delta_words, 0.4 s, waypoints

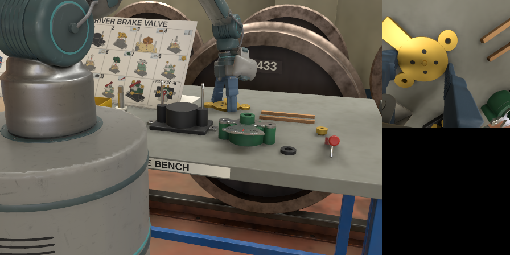R 129 388 1282, 8 98 -17, 40 -19 -90, 90. Camera 1251, 0 33 94, 100 -1 0

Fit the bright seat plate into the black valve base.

R down 2 ccw 1 close 40
